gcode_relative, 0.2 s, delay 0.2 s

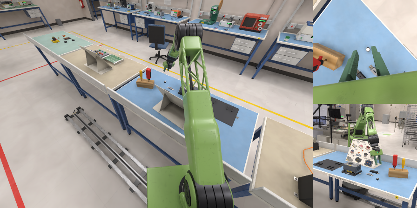R 1146 -3 153, 42 14 -90, 30 -95 -1, 36. Base. Camera 19 188 852, 67 -5 -74, -8 -100 0

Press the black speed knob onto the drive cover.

G91 G1 X0.3 Y-0.4 Z-40.0
